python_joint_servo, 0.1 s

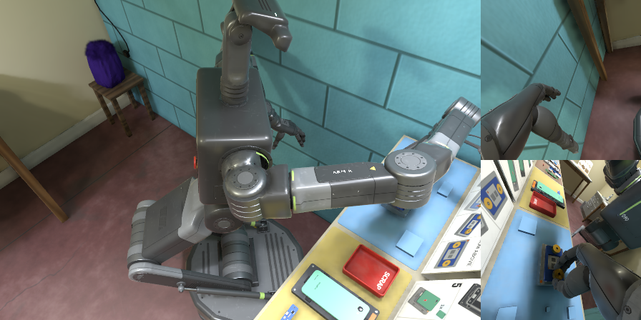R joints 103 8 -103 54 118 -115 -151, 511 -97 854, 0 0 -100, -95 -32 0, 16, tips 15 30 124, 25 60 125, 6 61 125, -10 43 56, -22 42 50. L joints 45 84 -110 131 -27 -51 110, 238 325 610, 0 0 -100, -100 0 0, 96, tips 15 12 123, 21 -106 124, 4 -106 125, -13 -107 122, -28 -104 102. Torso joints 194. Base. Camera 51 -672 1688, -1 66 -75, 99 -8 -9
right.servo_j([1.792, 0.139, -1.802, 0.944, 2.063, -2.013, -2.633])
right.gripper.move(0.016)
right.move_thumb(0.015, 0.030, 0.124)
right.move_index(0.025, 0.060, 0.125)
right.move_middle(0.006, 0.061, 0.125)
right.move_ring(-0.010, 0.043, 0.056)
right.move_little(-0.022, 0.042, 0.050)
left.servo_j([0.785, 1.465, -1.923, 2.295, -0.465, -0.892, 1.916])
left.gripper.move(0.096)
left.move_thumb(0.015, 0.012, 0.123)
left.move_index(0.021, -0.106, 0.124)
left.move_middle(0.004, -0.106, 0.125)
left.move_ring(-0.013, -0.107, 0.122)
left.move_little(-0.028, -0.104, 0.102)
torso.move(0.194)
base.move(0.000, 0.000, 0.000)

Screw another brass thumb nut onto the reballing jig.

right.servo_j([1.798, 0.139, -1.797, 0.941, 2.064, -2.023, -2.632])
right.gripper.move(0.001)
right.move_thumb(0.020, 0.050, 0.118)
right.move_index(0.022, 0.049, 0.121)
right.move_middle(0.006, 0.055, 0.122)
